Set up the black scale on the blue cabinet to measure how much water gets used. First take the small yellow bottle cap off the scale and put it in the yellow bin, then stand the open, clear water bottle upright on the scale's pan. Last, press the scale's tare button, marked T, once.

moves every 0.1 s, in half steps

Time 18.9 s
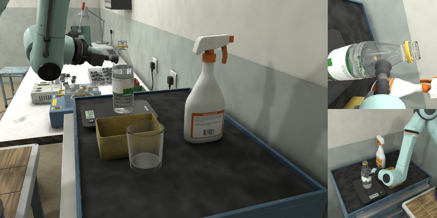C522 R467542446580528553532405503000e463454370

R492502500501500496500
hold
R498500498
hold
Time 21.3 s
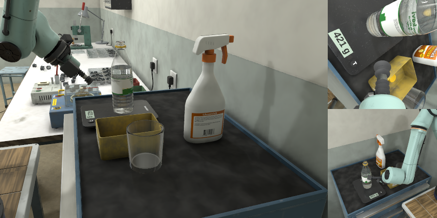C522 R451555432560576526577436510040e459449364

R484530483486514532500
R484532483487514534500
R486536484486510532500
R493540487489510525500
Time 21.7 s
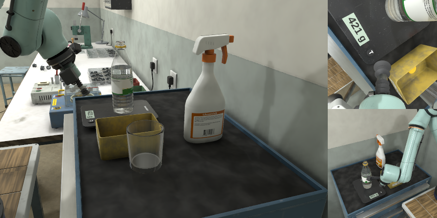C522 R448563429542590513590457507040e464451364

R498544492493508516500e539532520
R505542497496504509500
R506526499
hold
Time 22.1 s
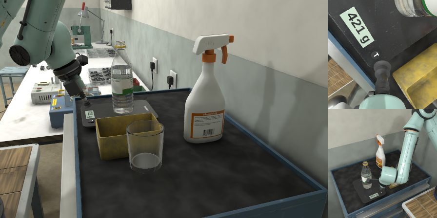C522 R449570429537593509593463506040e471457368

hold
R498498498
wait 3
R498496498
hold
hold
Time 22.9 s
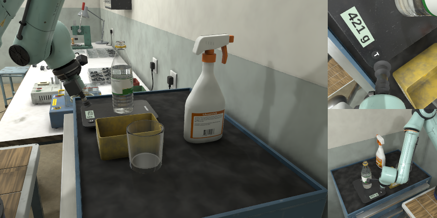C522 R449570428537593509593463506040e471457368

hold
R506520499
R515540501
R517544503
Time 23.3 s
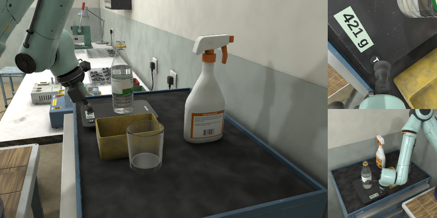C522 R451576429537593509593463506040e473460371

R515538503
R513530501
R506520501
R502510500
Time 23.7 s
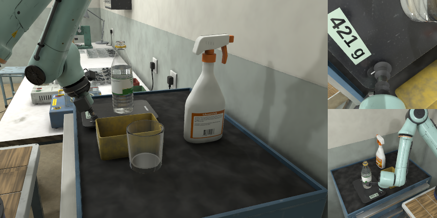C522 R454582429537593509593463506040e477466375

R498500498
R493484497
R487466495
R478446494e477464470
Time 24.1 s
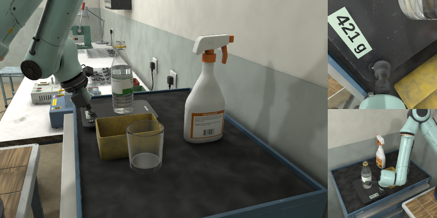C522 R452577429537593509593463506040e475463373

R474432491
R472422492
R470416492
R474418491500500500500
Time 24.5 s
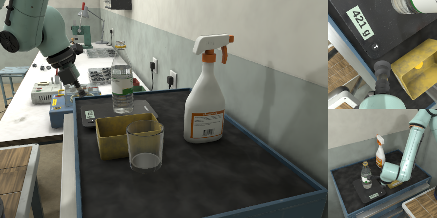C522 R446560427537593510593463506040e465451363

R474424491e461460449
R478438494
R485454497
R491476498
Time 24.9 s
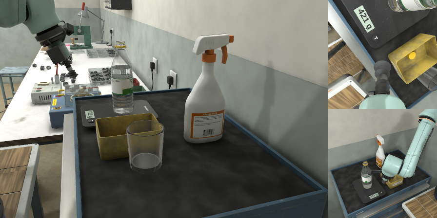C522 R442548426537593510593463506040e458444354

R498492498
hold
hold
hold
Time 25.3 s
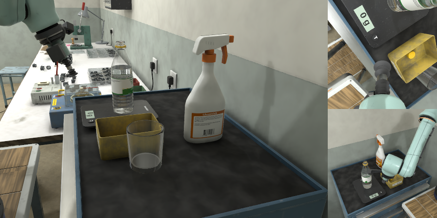C522 R442548426537593509593463506040e457444353

hold
hold
hold
hold
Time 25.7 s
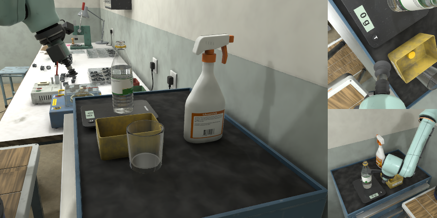C522 R442548426537593509593463506040e457444353

done
